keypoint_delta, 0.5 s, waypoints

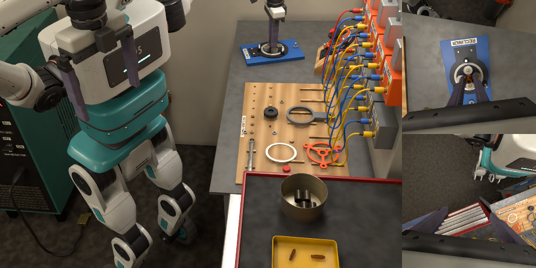R -222 504 698, 0 100 0, 63 0 77, 128. L 237 900 1565, 0 100 0, -15 0 99, 25. Base. Camera 954, -5 66 75, 100 7 0

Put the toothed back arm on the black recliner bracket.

R501501501500499498500501498 L505470480498500514502500486 B500500500
